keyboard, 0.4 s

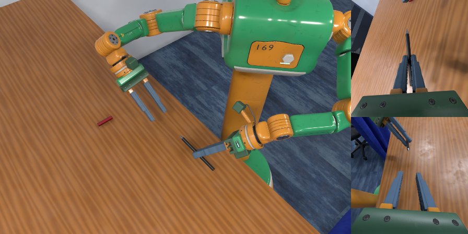R -36 787 648, 58 64 -50, -77 23 -59, 30. L 80 824 538, -82 58 4, 41 53 74, 7. Camera 894, 2 78 63, 100 -2 0

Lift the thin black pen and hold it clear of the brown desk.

R> a30 f3 w16 i9 e13 j2 L> a1 r5 s48 k13 e5 l1 x7
